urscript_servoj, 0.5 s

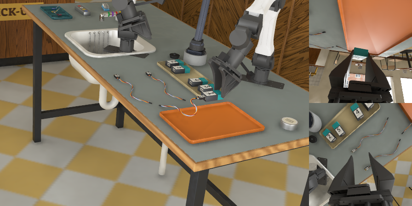R joints 15 6 92 83 66 85, 311 -118 184, -12 40 -91, 94 33 2, 45. L joints 8 12 103 33 72 -30, 471 212 87, 46 -38 -81, 67 74 3, 38. Camera 2092 467 783, -87 -26 -43, -33 94 10
servoj([0.2636, 0.0962, 1.6072, 1.4512, 1.1443, 1.4880]) # right
rq_move(102) # right
servoj([0.1352, 0.2154, 1.7935, 0.5765, 1.2539, -0.5215]) # left
rq_move(126) # left

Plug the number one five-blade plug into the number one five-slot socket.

servoj([0.0389, 0.2900, 1.8836, 0.4373, 1.2094, -0.5979]) # left
rq_move(160) # left
